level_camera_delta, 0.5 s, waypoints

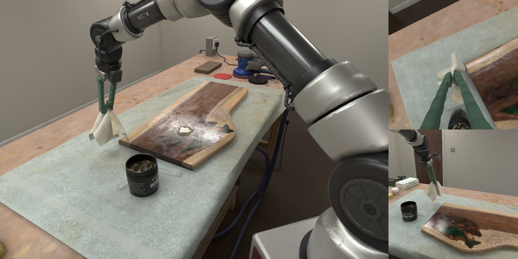R -286 360 744, -27 93 25, 68 1 73, 3. Camera 1483, 0 51 86, 100 -1 0

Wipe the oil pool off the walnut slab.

R600500570499521498497
